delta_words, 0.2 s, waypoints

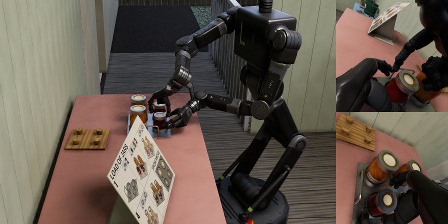R -31 922 1867, -1 100 0, -88 0 48, 69, tips 11 5 124, 24 88 126, 7 90 125, -10 41 60, -21 40 54. L -5 971 1868, -91 41 -4, -5 0 100, 79, tips 14 1 124, 24 -94 126, 7 -92 126, -10 -42 59, -22 -41 54. Base. Camera 1026, 0 44 90, 100 -1 0

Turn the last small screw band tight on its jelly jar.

R left 5 up 26 away 19 tipnear 3 ccw 1 tipleft 1 close 1t503500500i499500500m499499500r500500502l501499504 L right 30 up 6 near 4 tipnear 1 cw 1 tipright 2 close 1t501500500i500500500m499499500r500501504l501501504 B500500500
